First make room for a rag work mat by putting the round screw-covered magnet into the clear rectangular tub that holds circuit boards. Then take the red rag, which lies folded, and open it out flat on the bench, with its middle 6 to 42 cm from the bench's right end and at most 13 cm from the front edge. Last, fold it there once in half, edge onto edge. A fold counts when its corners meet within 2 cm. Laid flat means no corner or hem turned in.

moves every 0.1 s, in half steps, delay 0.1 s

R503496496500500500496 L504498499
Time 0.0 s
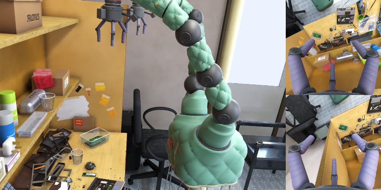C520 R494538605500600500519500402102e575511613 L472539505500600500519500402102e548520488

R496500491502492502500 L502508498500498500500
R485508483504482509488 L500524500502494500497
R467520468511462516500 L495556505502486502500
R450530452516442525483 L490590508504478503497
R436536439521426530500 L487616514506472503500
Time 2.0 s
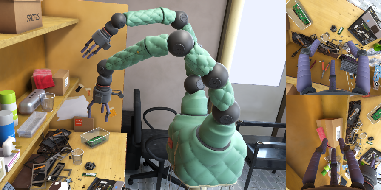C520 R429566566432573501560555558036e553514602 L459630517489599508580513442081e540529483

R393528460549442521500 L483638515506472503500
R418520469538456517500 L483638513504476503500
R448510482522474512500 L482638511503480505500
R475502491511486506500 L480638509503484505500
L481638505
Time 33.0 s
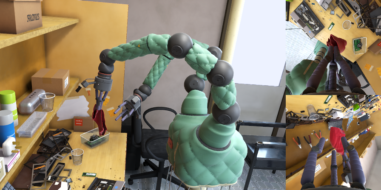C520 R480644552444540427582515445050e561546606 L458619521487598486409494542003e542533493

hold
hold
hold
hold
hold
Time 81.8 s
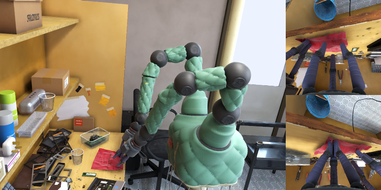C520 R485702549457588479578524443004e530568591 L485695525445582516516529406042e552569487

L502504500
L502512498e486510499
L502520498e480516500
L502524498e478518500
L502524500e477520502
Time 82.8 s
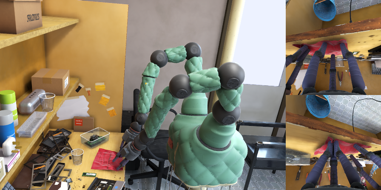C520 R485701549457588479578524443004e530568591 L485700525444581516516529406041e547573487

L508508499500500500490e486504499
L508508499500500500490
L510508500498500500490
L512510500498500498490e487504502
L508510499498500500491
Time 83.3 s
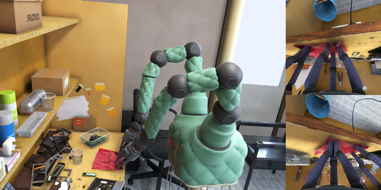C520 R485702549457588479578524443004e530568591 L486701526444581516516529406018e545573487

L506510499500500498493
L508510499500500498493
L508510499498500498492
R504500501
hold
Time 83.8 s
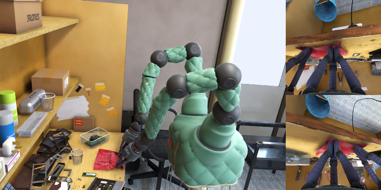C520 R485702549457588479578524443004e530568591 L486701526444581516516529406005e544573487

hold
R508486501 L509490498498502498500
R514468501 L515474497499504496500
R522438502 L523442498498508491500
R532412502 L531412500496510489495e532416490
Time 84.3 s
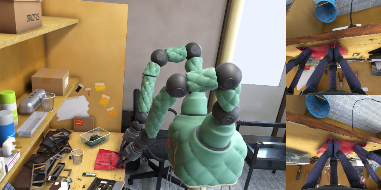C520 R487698549458588479578524443004e532564592 L488699526446583516515528405005e546569486

R540396501500502500500 L540394501496512489500e549402487
R549392501 L549390501496510489500e565406488
R557394502 L557392502e572406487
R562400503 L562398503499504496500e572412487
R564420504 L564420504e561430489
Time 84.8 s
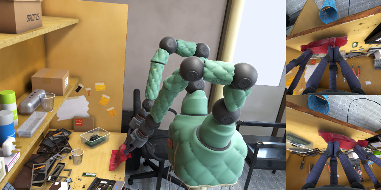C520 R495679549457588479578524442004e541549594 L496679526452586517511525404004e555553484

R558448503 L558448503e548450491
R538498503 L540498501
R512540500 L514540499
R478558500 L478558498
R445550498 L444550496
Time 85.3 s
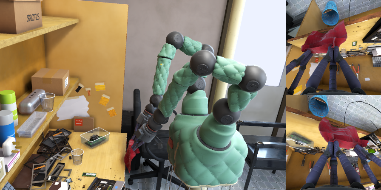C520 R502676549458588479578524442004e547544595 L504677526453587517510525404004e563549484

R423534498 L421532496
R413524496 L411522496
R409518496 L409516496
R407516495 L409516496
R407516495 L408516493
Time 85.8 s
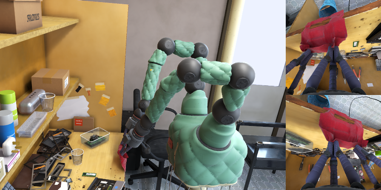C520 R487682549458588479578524442004e538550593 L488683526453587517510525404004e553555485

R407516495 L407516495e424530504
R407516495 L407518495e422526502
R411516496 L411518496
R429520497 L430520495
R458522498 L458522496
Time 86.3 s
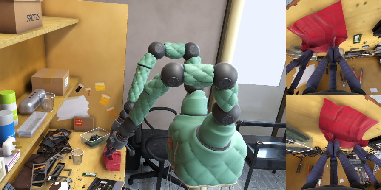C520 R468687548458588479578524442004e526556591 L469687525453587517510525404004e538561485

R508522501 L506520499
R550518503e516514501 L551518501
R567512502e528508501 L567512502
R563508501 L563510501
R538506501 L538506501
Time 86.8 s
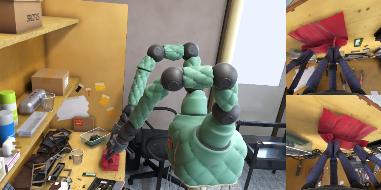C520 R472691548457588479578524442004e527560591 L474691525453586517510525404004e541565486

L520504500
hold
hold
hold
hold
hold
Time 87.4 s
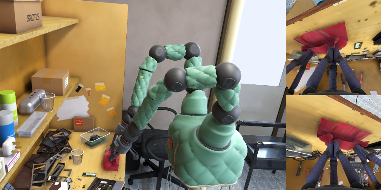C520 R474692548457588479578524442004e528561591 L476692525453587517510525404004e542566486

R513502505 L511502498
R523508508 L519508495
R537516511 L529516495
R539524511 L531522496
R528530503 L522530502
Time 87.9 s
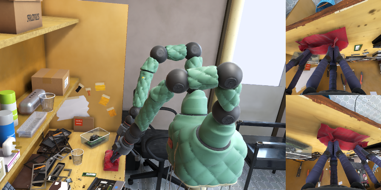C520 R479694549458588479578523442004e530562592 L480695525453587518510526404004e545568486

R511534496 L507532507
R499532492 L499532508
R498528491 L497528508
R501518494 L501518506
L502508502
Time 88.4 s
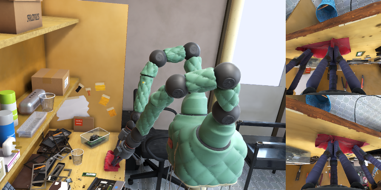C520 R480701548458588479578524442004e529568590 L480701527453587517511525404004e544574488

R502500498
hold
hold
R502498498500500500510 L502500500500500500510
R502498498500500500507 L504500501500500500507
hold
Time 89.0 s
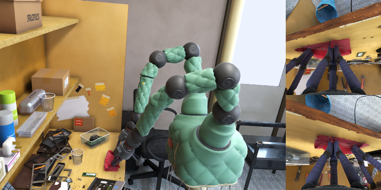C520 R480701548457588479578524442004e529568590 L480701527453586517510525404004e544574488

hold
hold
hold
R502500502500500500510 L502500498500500498510
R501498506 L501498492
R498496512500500500519 L500496488500500500520
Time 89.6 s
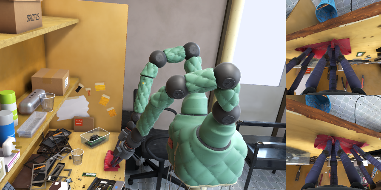C520 R480701548457588479578524442011e529568590 L480701527453586517510525404010e544574488

R497496514 L501496486500500500500
R500498512500500498515 L501496486500500500524
R498496512 L502498488
R498498512 L500498488
R496496511 L498498487
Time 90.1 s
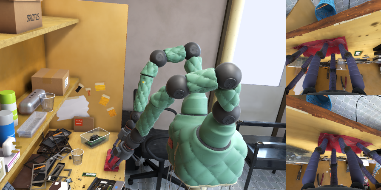C520 R479700551457588479578524442037e529567592 L479700524453586517510525404037e545573486

R496490509 L500492490
R499478506 L499480492
R501456504 L501456494e496458491
R505426507 L505426493e498432487
R508404514 L511404486
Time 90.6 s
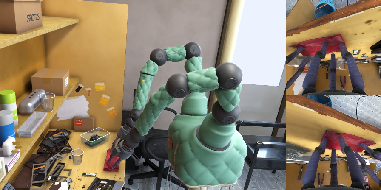C520 R478698552458588479578523442038e530565593 L478698523453587517511525404037e545571485

R512394523 L514394478
R514406525 L517404475
R512426523 L515426476
R507452516 L511454484
L506476491
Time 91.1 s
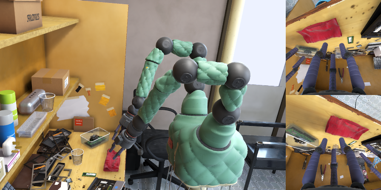C520 R480679556457588479578524442038e537549598 L481679519453586517510525404038e549554480

hold
hold
hold
hold
hold
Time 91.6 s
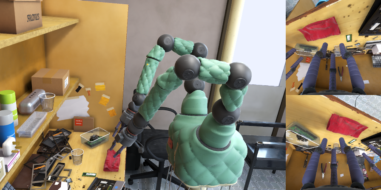C520 R480676557458588479578524442038e538546599 L481677518453587517510525404037e550551479

hold
hold
hold
hold
hold
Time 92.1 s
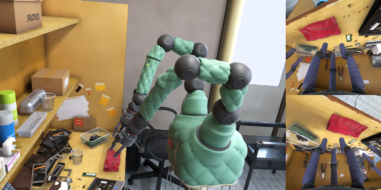C520 R480676557458588479578524442038e538546599 L481677518453587517510525404038e550551479

done
